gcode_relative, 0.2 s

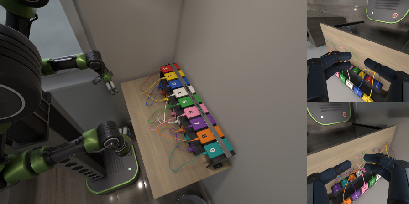R 233 -157 198, 24 52 -82, 0 85 53, 25, tips 0 -22 129, 12 20 131, -12 20 131. L 229 154 200, 24 -53 -81, 0 84 -55, 25, tips 0 22 129, 12 -21 130, -12 -21 131. Base. Camera 254 -455 910, 20 54 -82, 94 -33 1

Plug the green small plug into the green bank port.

T1 G91 G1 X-0.4 Y0.3 Z0.3 A0.0 B0.1 C-0.2 S25.0
T2 G91 G1 X-0.5 Y0.0 Z0.1
